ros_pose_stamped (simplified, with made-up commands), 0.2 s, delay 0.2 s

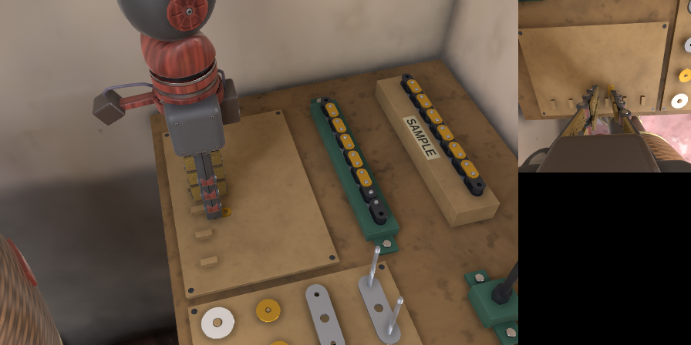R 419 -53 788, 0 0 -100, -43 -90 1, 23. Base. Camera 249 -407 1281, 37 53 -76, 78 -62 -6
pose: {position: {x: 0.4189, y: -0.0530, z: 0.7881}, orientation: {x: 0.975, y: -0.222, z: -0.001, w: 0.003}}
gripper: {position: 0.0230}
base: {forward: 0.0000, left: 0.0000, turn_left: 0.000}

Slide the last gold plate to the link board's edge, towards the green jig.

pose: {position: {x: 0.4330, y: -0.0594, z: 0.7856}, orientation: {x: 0.975, y: -0.221, z: 0.002, w: 0.001}}
gripper: {position: 0.0231}
base: {forward: 0.0001, left: 0.0000, turn_left: 0.000}
